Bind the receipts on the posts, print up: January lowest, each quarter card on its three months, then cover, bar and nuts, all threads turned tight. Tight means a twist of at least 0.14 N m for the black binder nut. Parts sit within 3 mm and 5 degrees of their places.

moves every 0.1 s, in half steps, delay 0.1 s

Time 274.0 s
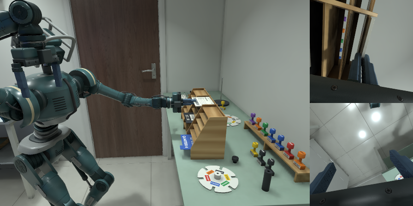C520 R417538397499600500532500595110e347510391 L556595518600500497500400500004e451607574

hold
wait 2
L484498499
L466496500e490500521
L438494503e482504534
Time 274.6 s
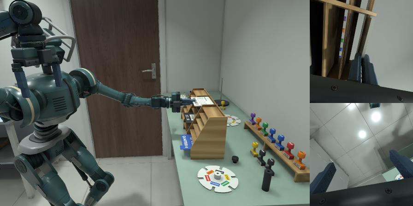C520 R417538397499600500532500595110e347510391 L552594518600500497500400500004e451607577

L415494501e474510541
L400496502e468514543
L399496510e465510545
L413502532e461500556
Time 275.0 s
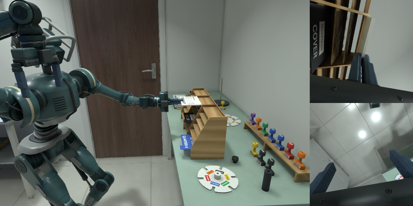C520 R417538397499600500532500595110e347510391 L535593519600501497501400500004e446608584

L431506558500498500500
L457514583
L479516599501500502500
L489518605499500503500
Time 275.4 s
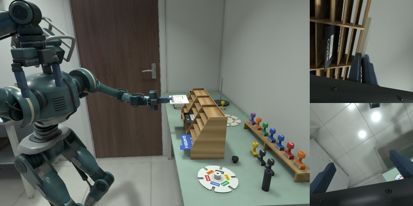C520 R417538397499600500532500595110e347510391 L523595533600501497501400500004e437606599

L492518606499498503500
L492520606502498504500
L494520607
L496518606499500503500
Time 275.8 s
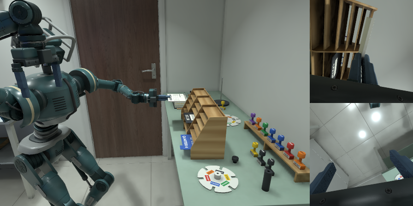C520 R417538397499600500532500595110e347510391 L521599556600504498504400500004e425591616

L498518605499498503500
L502520605499498503500
L505520605499498503500
L508520606500498504500
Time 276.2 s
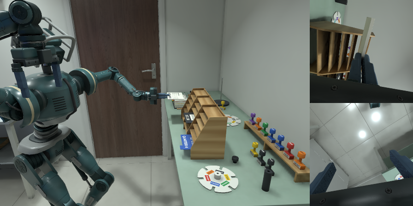C520 R417538397499600500532500595110e347510391 L522604578600505498505400500004e418568624

L511520607
L512520606499498503500
L514520605499498503500
L519518605499500503500
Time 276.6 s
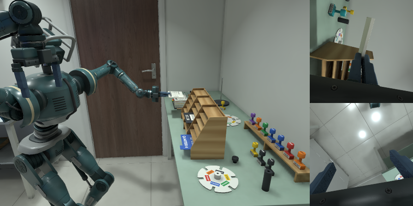C520 R417538397499600500532500595110e347510391 L525608601600508499508400500004e416557624

L520518604499500503500
L522520603499498503500
L524518603499498503500
L524518603499498503500
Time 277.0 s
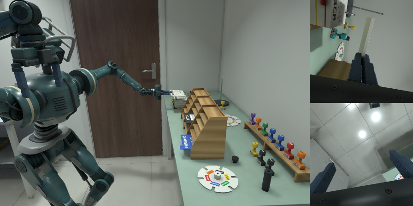C520 R417538397499600500532500595110e347510391 L530612624600510499510400500004e416559624

L524518603
L523518592501498502500
L520520578
L520518548499498503500
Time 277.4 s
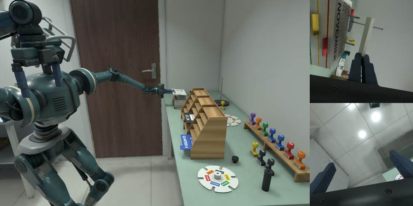C520 R417538397499600500532500595110e347510391 L536616646599511500511401499004e418575623

L522518520
L516508505
hold
hold
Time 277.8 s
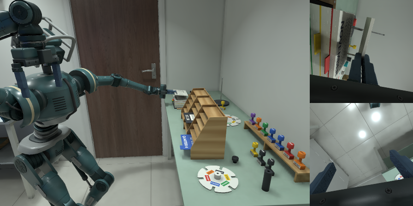C520 R417538397499600500532500595110e347510391 L539619649599513501513401500004e421581621

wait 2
L499500498
hold
L497504499
L498508501
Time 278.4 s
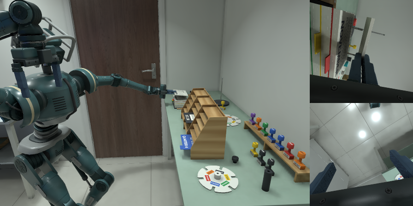C520 R417538397499600500532500595110e347510391 L539619648599513501513401500004e421581621

L500510500
L502508499
L500504500
L500502500
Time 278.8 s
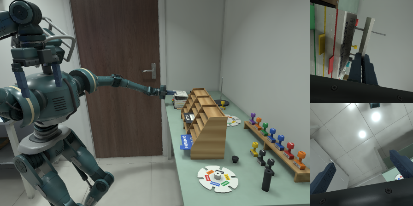C520 R417538397499600500532500595110e347510391 L539620648599513500513401500004e421582621

hold
hold
L500508500e505500497
L500516500
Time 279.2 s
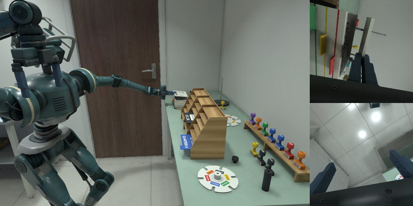C520 R417538397499600500532500595110e347510391 L539621649599513500513401500004e422583621

L500518500
L500518500500500500510
L500510500
hold
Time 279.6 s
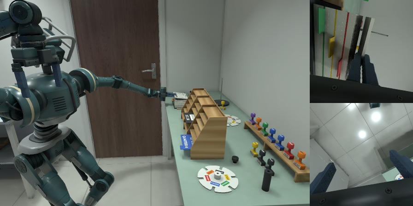C520 R417538397499600500532500595110e347510391 L539625648599512500512401500014e423585619

hold
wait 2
L484498499
L467496497
L452494486
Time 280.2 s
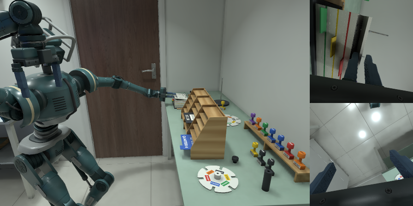C520 R417538397499600500532500595110e347510391 L537625648599512500512401500014e422584620

L448494469
L462498441501500497500
L483502414
L495506399499502498500
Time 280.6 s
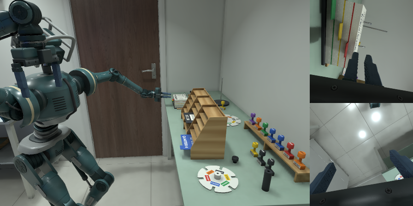C520 R416538397499600500532500595110e347510391 L528624642599512501512401500014e417570624

L498504393499502498500
L499504390
L499504390501500497500
L498506393
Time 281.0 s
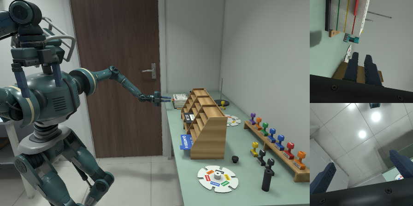C520 R417538397499600500532500595110e347510391 L526625619599511500511401500014e417568624

L498506393501502497500
L500504392500502496500
L499504390
L497504391501502497500
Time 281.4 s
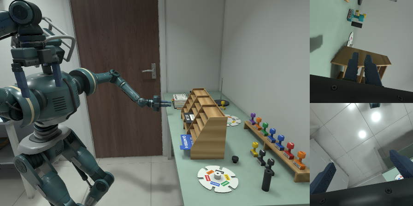C520 R417538397499600500532500595110e347510391 L525626596600508500508400500014e418576623

L498504393
L498506393501500497500
L499506390e524572463
L497506391501502497500
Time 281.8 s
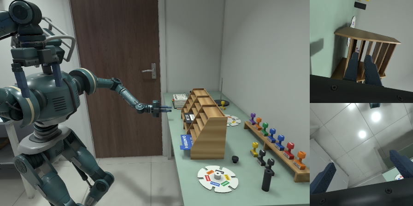C520 R417538397499600500532500595110e347510391 L524627572600507499507400500014e420591619

L498504393
L497508391499502498500
L499506390
L498506393501500497500
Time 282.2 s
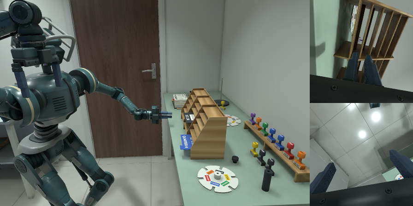C520 R417538397499600500532500595110e346510391 L523629545600505498505400500014e427610604

L498506393501500497500e530554424
L497506391e531548421
L497504391499502498500e528542415
L497506391498502496500e524538411
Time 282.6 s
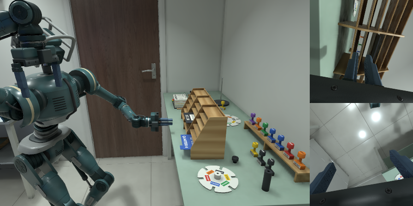C520 R417538397499600500532500595110e347510391 L522630522600504498504400500014e433621586

L498506393
L497506391501500497500
L498506393
L498506395499502498500
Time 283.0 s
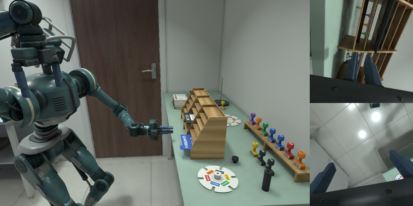C520 R417538397499600500532500595110e347510391 L521631501600502498502400500014e436626571

L497506403
L498504427
L500502453
L501502479
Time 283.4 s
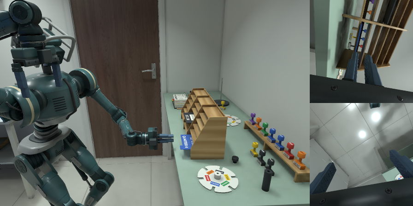C520 R417538397499600500532500595110e347510391 L521632481600500497500400500014e437628552

hold
hold
L507504501
L518508500
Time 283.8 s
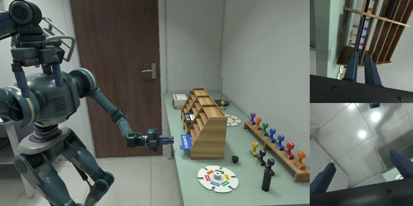C520 R417538397499600500532500595110e347510391 L521632478600501497501400500014e437628549

L531512500
L540512499e518482486
L543508500
L542502498
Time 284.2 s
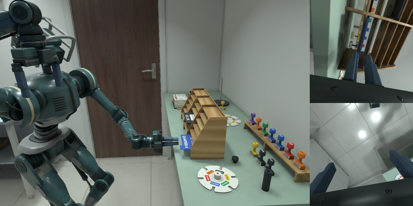C520 R417538397499600500532500595110e347510391 L529635478600500497500400500014e440624546

L534500500500500500500
L525500501
L513500500
hold
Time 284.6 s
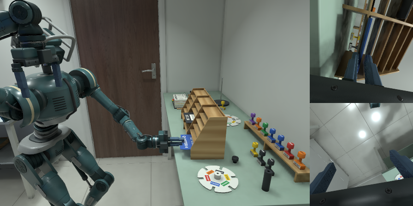C520 R417538397499600500532500595110e346510391 L535635478600500497500400500014e442622544

hold
L498500501500500500486
hold
hold
hold
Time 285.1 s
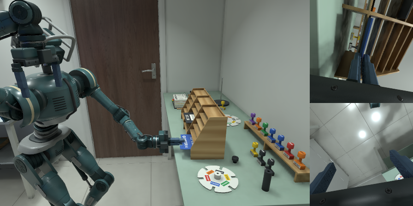C520 R417538397499600500532500595110e346510391 L535635478600500497500400500002e442622543

hold
hold
L487498500
L466496500
L435494500
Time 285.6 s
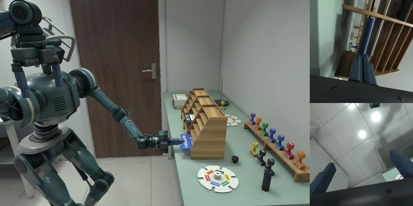C520 R417538397499600500532500595110e347510391 L534634478600500497500400500001e442623544

L411494501
L397494506
L398494512e465528541
L417492536e472518555
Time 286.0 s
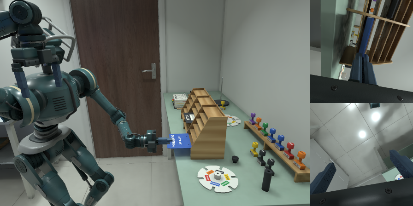C520 R417538397499600500532500595110e347510391 L516633479600501497501400500001e435629551

L445492563
L475490590
L495488604500498500500
L505488610501498502500
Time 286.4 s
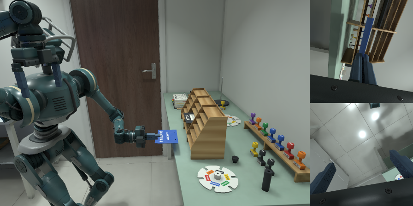C520 R417538397499600500532500595110e347510391 L503632492600501497501400500001e430631566

L508490611e488464603
L508490611e487454601
L507488609499500503500e483446597
L505488610e478440592
